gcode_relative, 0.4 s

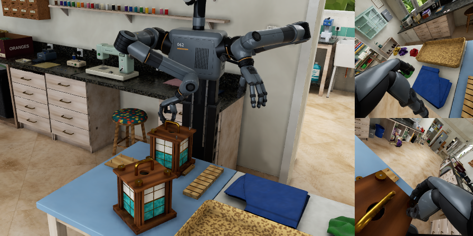R 360 -42 202, 1 1 -100, -6 -100 -1, 23, tips 17 26 124, 25 66 125, 6 66 125, -13 40 67. L 451 336 389, 0 -1 -100, -71 -70 1, 96, tips 17 13 122, 29 -106 123, 6 -107 125, -18 -107 121. Base. Camera 1789 485 824, -88 -30 -37, -33 94 3

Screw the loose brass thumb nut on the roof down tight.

T1 G91 G1 X-0.3 Y0.1 Z0.6 A0.1 B0.0 C-41.2 S4.2
T1 M100 (thumb) 1.7 15.3 -4.8
T1 M100 (index) -0.4 -7.8 -2.4
T1 M100 (middle) 0.0 -5.7 -2.9
T1 M100 (ring) 0.2 -0.5 -3.5
